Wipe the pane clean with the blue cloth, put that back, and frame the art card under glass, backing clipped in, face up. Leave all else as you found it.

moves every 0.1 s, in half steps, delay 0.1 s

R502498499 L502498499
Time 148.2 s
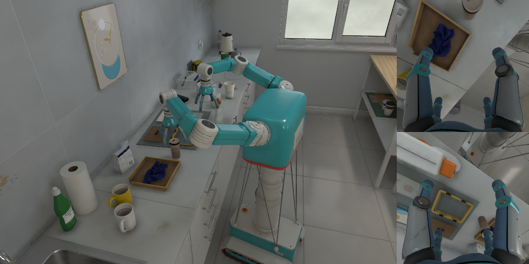C531 R503685631500600500450500414126t500427623i572500623m500572623r428500623e556642679 L459685545500600500550500587126t500573623i573500623m500427623r427500623e498644486

R502492499e496506502 L502492499
R502480499e490512503 L502480499e493500499
R502466499e488508502 L503466501e487496497
R502454499e488496499 L502456499e488486499
R502444499e490488494 L502444499e489478501
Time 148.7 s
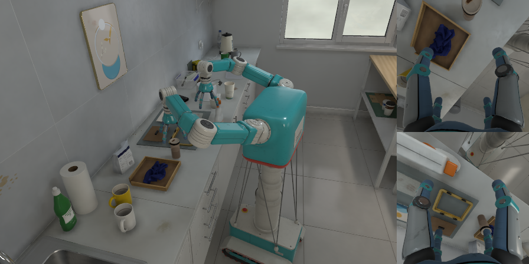C531 R503679631500600500450500414126t500427623i572500623m500572623r428500623e554643679 L459680545500600500550500587126t500573623i573500623m500427623r427500623e496643486

R502450499e493482495 L504448498e492476502
R502458499e495478496 L502458499e496474500
R502460499e496480497 L500462500e496474500
R502460499e496478497 L500460500e494474501
R502460499e496478497 L502460499e496474500
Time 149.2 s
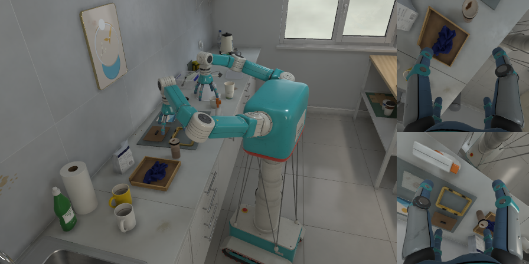C531 R503667631500600500450500414126t500427623i572500623m500572623r428500623e552638678 L459667545500600500550500587126t500573623i573500623m500427623r427500623e494637486

R502460499e496478497 L502460499e496476500
R502462499e495482496 L502460499e494478501
R502464499e494484497 L502464499e492482502
R500474500e495492498 L502474499e493486499
Re495504498 Le493498499
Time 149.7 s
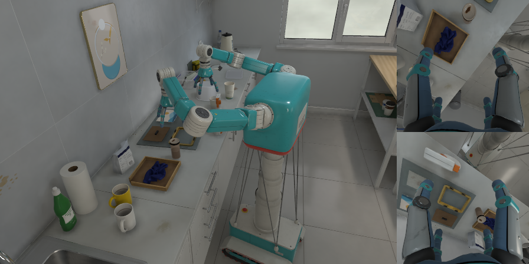C531 R503657631500600500450500414126t500427623i572500623m500572623r428500623e551633677 L459658545500600499549500587126t500573623i573500623m500427623r427500623e492630487

hold
hold
hold
hold
hold
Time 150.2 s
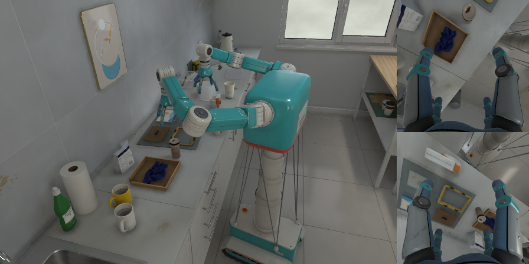C531 R502657631500600500450500414126t500427623i572500623m500572623r428500623e550633676 L459657545500600499549501587126t500573623i573500623m500427623r427500623e491630487

R502496499 B500500504
B499500510
B499500519
B499501526
B498501532
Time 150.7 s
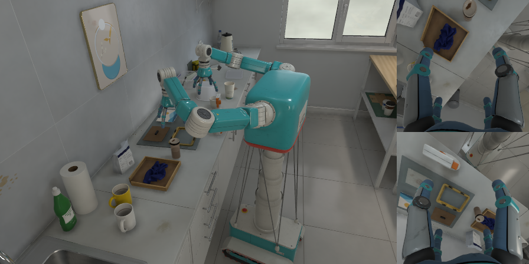C531 R501657628500600500453500412126t500427623i572500623m500572623r428500623e548633676 L461657540500600499546501589126t500573623i573500623m500427623r427500623e494630484

B497502538
R501498497 L501496497 B497504544
B497505550
B497506556
B496508562
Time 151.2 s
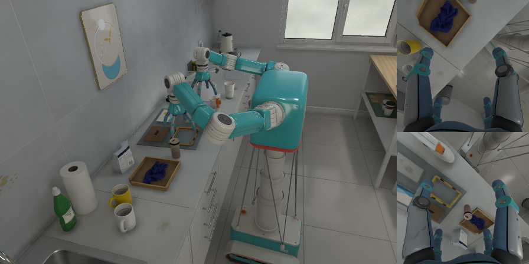C531 R498657613500600500467500406126t500427623i572500623m500572623r428500623e538633668 L471657521500600499533501595126t500573623i573500623m500427623r427500623e512630472

L502498499 B496510567
B495512572
R499498498 B495514576
L502498499 B495516581
B495519585
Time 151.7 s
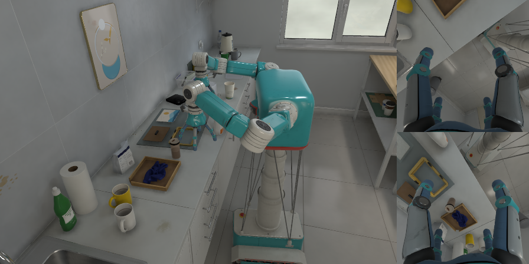C531 R497657590500600500491500400126t500427623i572500623m500572623r428500623e523633654 L494657494500600499508501600126t500573623i573500623m500427623r427500623e543630457

B495521587
B496524593
R502498499 B498526596
L501498497 B499528595
R501498497 B500531590
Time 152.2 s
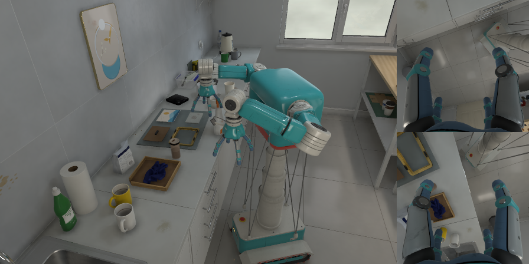C531 R504657562500600500522500402126t500427623i572500623m500572623r428500623e509633631 L530657469501600500478501597126t500573623i573500623m500427623r427500623e588630449

B500534584
B500536578
L498498501 B500539571
R498498501 B499542570
B499544569
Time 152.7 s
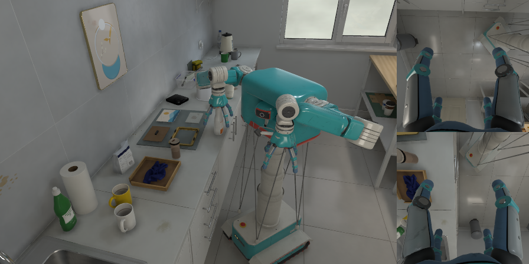C531 R516657535500600500551500414126t500427623i572500623m500572623r428500623e500633601 L570657455501600500448501586126t500573623i573500623m500427623r427500623e633630454

B498546568
B498549562
B498551557
B499553557
B499556541
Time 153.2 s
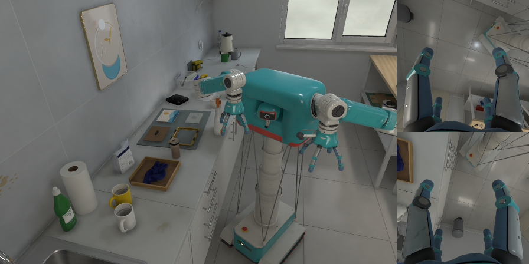C531 R533657516500600500572500431126t500427623i572500623m500572623r428500623e499633576 L607657453501600500427501568126t500573623i573500623m500427623r427500623e667630470

B499558527
L492498502 B497559528
L504494503 B497560526
B497562518
B497563521
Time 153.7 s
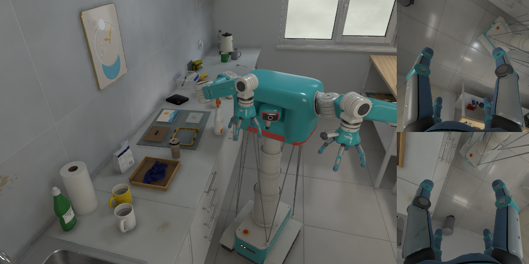C531 R542657507500600500581500441126t500427623i572500623m500572623r428500623e501633561 L623657455501600500419500558126t500573623i573500623m500427623r427500623e683630481

B497564510
R500498500 B497566495
L496498500
hold
hold
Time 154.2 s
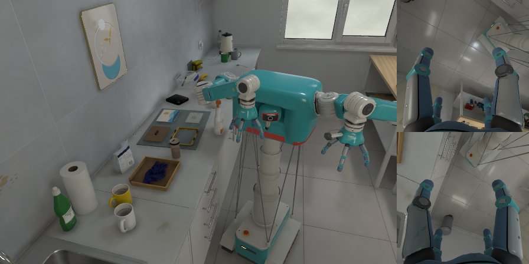C531 R542657506500600500582500443126t500427623i572500623m500572623r428500623e502633557 L625657455501600500418501557126t500573623i573500623m500427623r427500623e686630483

hold
hold
hold
hold
hold
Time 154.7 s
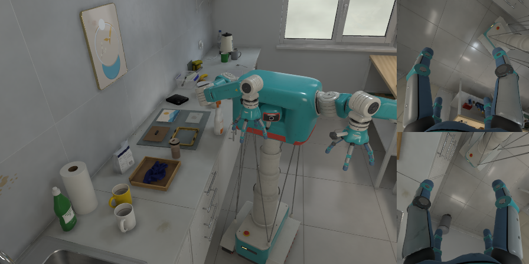C531 R545657504500600500583500445126t500427623i572500623m500572623r428500623e502633555 L629657456501600500416501554126t500573623i573500623m500427623r427500623e689630486

hold
hold
R485508510t500508500i492500500m500492500r508500500e477494512 B501500504
R462520518500498500500t500512500i488500500m500488500r512500500e451490527
R427534524t500511500i489500500m500489500r511500500e430488543
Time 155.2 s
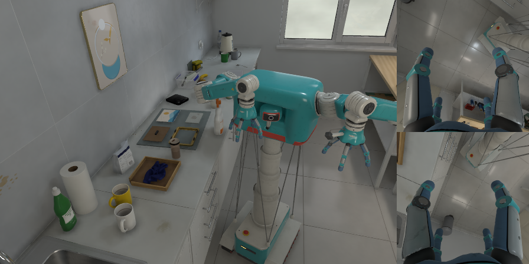C531 R542658507500600500582500442126t500429623i571500624m500571624r429500624e499633559 L626657455500600500418500557126t500573623i573500623m500427623r427500623e685630483

R414546526500496500500t500509499i490500499m500490499r510500499e421488557 L503498501
R423542538t500506500i497500500m500497500r503500500e425478564
R411546541t500505500i496500500m500496500r504500500e427492567 L507494505
R398550537502498499500t500498501i494500501m500494501r506500501e431518563 L492498497
R398554533t500510501i474500498m500474498r526500498e436532563
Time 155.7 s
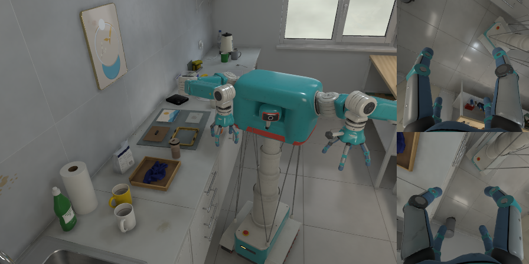C531 R517671516500600500583500445099t500444623i557500624m500557623r443500624e479629574 L625657455501600500418500557126t500573623i573500623m500427623r427500623e685630483

R404550536500498500500t500502500i499500500m500499500r501500500
R407548541498496501500t500512499i487500499m500487499r513500499 L505496504
R406548540t500497499i511500500m500511500r489500500
R404550536500498500500
R403550534
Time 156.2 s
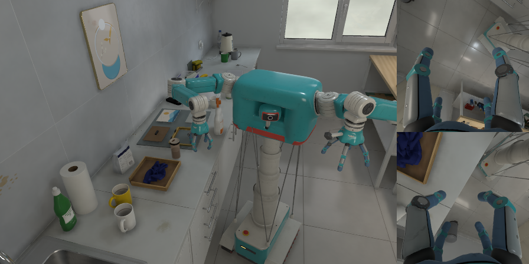C531 R493684525500600499585500447079t500452624i544500624m500544624r456500624e464638591 L625657455501600500418501557126t500573623i573500623m500427623r427500623e685630483

R405548538501496502500
R405548538
R405550538500498500500
R404550536500498500500
R404550536500496500500
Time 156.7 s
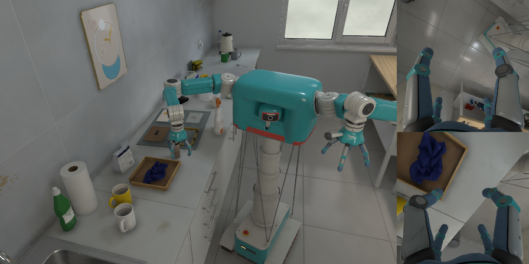C531 R464700535500600500586500449094t500446623i553500624m500553624r447500624e457646606 L625657455501600500418501557126t500573623i573500623m500427623r427500623e685630483

R407550537
R407548537499498503500
R410546535499498503500
R417544532500496500500
R434534525
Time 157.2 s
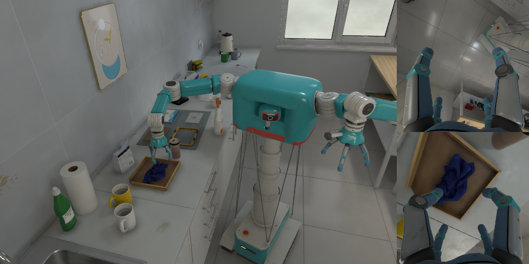C531 R439714545500600500588500452094t500446623i553500624m500554623r447500624e455652615 L625657455501600500418501557126t500573623i573500623m500427623r427500623e685630483

R454522519
R478510509
R495500503
hold
hold
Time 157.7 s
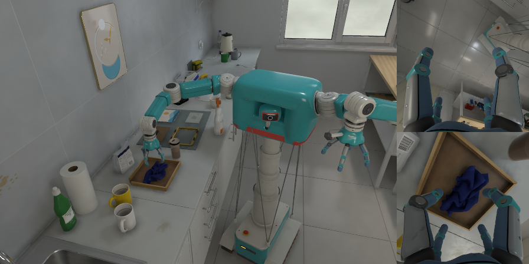C531 R430719548500600500588500453094t500446623i553500624m500554623r447500624e455655615 L625657455501600500418501557126t500573623i573500623m500427623r427500623e685630483

hold
hold
R504494503
hold
R501494502
